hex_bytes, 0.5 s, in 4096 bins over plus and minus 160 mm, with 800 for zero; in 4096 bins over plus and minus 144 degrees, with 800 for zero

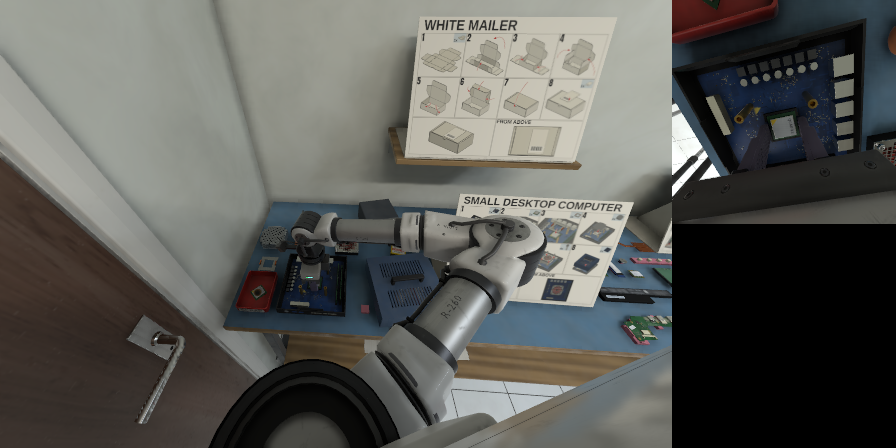R -62 595 357, 0 100 0, 5 0 100, 39. Base. Head -16 45. Camera 621, 0 71 71, 100 0 0

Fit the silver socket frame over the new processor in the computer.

851820530800801819AA1800800800800800
